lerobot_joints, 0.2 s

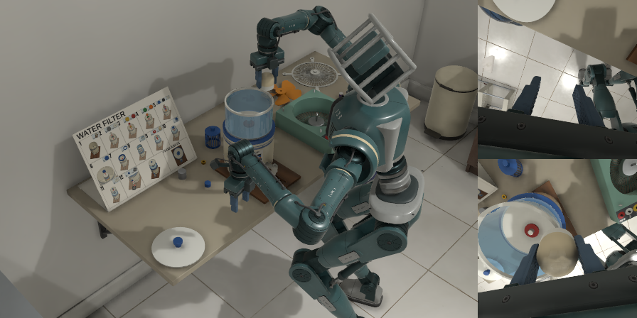R joints 123 21 -88 88 -58 104 -67, 405 -54 1081, -1 0 -100, -66 -75 0, 51. L joints 102 87 -85 119 99 -104 18, 339 397 926, 1 -1 -100, -26 -97 0, 50. Torso joints 269. Base. Camera -133 1730 2297, 26 -72 -64, -94 -34 0
{"right_j1.pos": 123.3, "right_j2.pos": 21.2, "right_j3.pos": -88.3, "right_j4.pos": 88.1, "right_j5.pos": -58.3, "right_j6.pos": 103.9, "right_j7.pos": -67.2, "right_grip.pos": 47, "left_j1.pos": 102.4, "left_j2.pos": 87.2, "left_j3.pos": -84.8, "left_j4.pos": 118.6, "left_j5.pos": 99.1, "left_j6.pos": -104.5, "left_j7.pos": 17.6, "left_grip.pos": 45, "t1.pos": 268.7, "forward.pos": 0.0, "left.pos": 0.0, "turn_left.pos": 0.0}

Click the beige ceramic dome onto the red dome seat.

{"right_j1.pos": 121.4, "right_j2.pos": 13.5, "right_j3.pos": -89.1, "right_j4.pos": 79.1, "right_j5.pos": -61.0, "right_j6.pos": 102.9, "right_j7.pos": -73.4, "right_grip.pos": 34, "left_j1.pos": 102.4, "left_j2.pos": 87.2, "left_j3.pos": -84.7, "left_j4.pos": 118.6, "left_j5.pos": 99.3, "left_j6.pos": -104.6, "left_j7.pos": 17.6, "left_grip.pos": 45, "t1.pos": 267.9, "forward.pos": 0.0, "left.pos": 0.2, "turn_left.pos": 0.0}
